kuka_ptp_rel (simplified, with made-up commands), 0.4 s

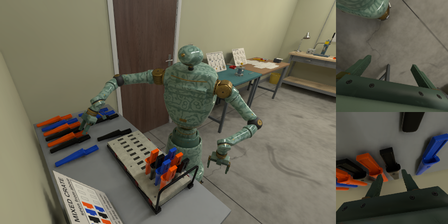R joints 79 70 -78 85 -142 63 -145, 616 -534 837, 54 -25 -81, 43 90 0, 52. L joints 9 55 -32 115 70 -94 68, 339 327 627, 0 0 -100, 0 100 0, 110. Torso joints 230. Base. Camera 1238 289 1515, -81 -31 -49, -39 92 6

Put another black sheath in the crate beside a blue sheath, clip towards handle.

R: PTP_REL {A1 -3.72, A2 -1.53, A3 -0.43, A4 -2.33, A5 -0.93, A6 -4.72, A7 3.39}
